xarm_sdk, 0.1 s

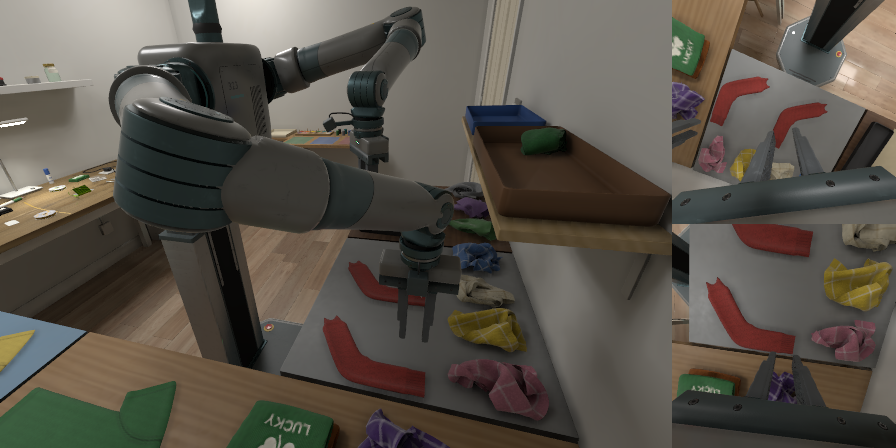R 586 -305 907, 0 0 -100, 100 0 0, 30. L 450 -60 1057, 0 0 -100, -52 85 0, 32. Camera 591 -769 1377, -27 85 -46, 96 28 -5
right.set_servo_cartesian([585.5, -305.5, 907.3, -179.9, 0.0, 90.0])
right.set_gripper_position(200)
left.set_servo_cartesian([450.1, -59.8, 1056.6, 179.8, -0.2, -148.5])
left.set_gripper_position(215)

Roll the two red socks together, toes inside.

right.set_servo_cartesian([585.2, -304.7, 886.0, -180.1, -0.1, 90.1])
left.set_servo_cartesian([450.1, -60.1, 1034.7, 179.9, -0.1, -148.5])
